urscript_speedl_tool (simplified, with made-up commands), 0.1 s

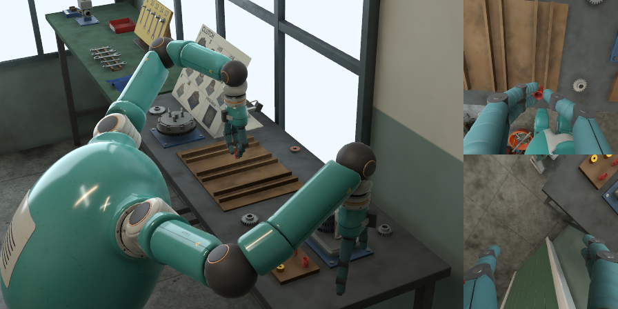R 203 845 1061, 0 100 1, 37 -1 93, 126, tips 0 -75 146, 12 74 147, -12 74 147. L -17 917 1677, 1 100 0, 43 0 -90, 6, tips 0 11 145, 12 -11 146, -12 -12 146. Base. Camera 1070, -2 49 87, 100 4 0

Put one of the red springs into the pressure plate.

right: speedl(in_tool([0.000, 0.000, 0.000, 0.00, 0.00, 0.00]), a=5)
right: rq_move(0)
right: set_thumb([0.000, 0.000, 0.000])
right: set_index([0.000, 0.000, 0.000])
right: set_middle([0.000, 0.000, 0.000])
left: speedl(in_tool([0.000, -0.239, 0.000, 0.00, 0.00, 0.14]), a=5)
left: rq_move(255)
left: set_thumb([0.000, 0.000, 0.000])
left: set_index([0.000, 0.000, 0.000])
left: set_middle([0.000, 0.000, 0.000])
set_base([0.000, 0.000, 0.00])
